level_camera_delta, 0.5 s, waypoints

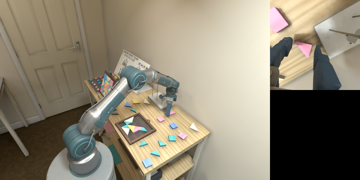R 263 798 950, 6 99 16, 30 -17 94, 66. Base. Camera 840, -1 55 84, 100 1 0

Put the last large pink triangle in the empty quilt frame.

R499519495 B500500500
